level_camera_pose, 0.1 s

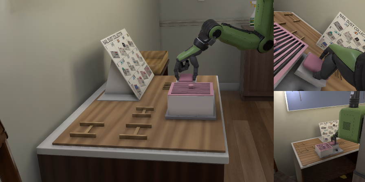R 186 356 1298, 0 100 0, -98 0 18, 33, tips 16 14 124, 15 79 125, 7 45 63, -10 43 55. Base. Camera 1238, -2 30 95, 100 6 0
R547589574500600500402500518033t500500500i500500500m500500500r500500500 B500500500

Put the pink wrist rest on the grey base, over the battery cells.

R547590574499600500402499519017t502530493i503471493
